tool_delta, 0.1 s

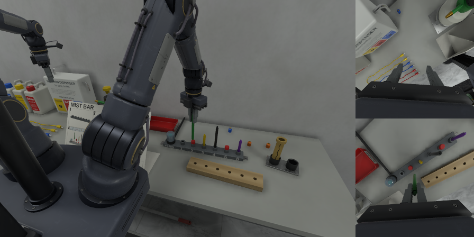R 57 415 669, 0 100 0, 70 0 -72, 11. L -653 277 877, 0 100 0, 54 -1 -84, 63. Base. Camera 613, -1 52 85, 100 3 0

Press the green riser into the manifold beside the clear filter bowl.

R500451501500500500490 L500500500 B500500500
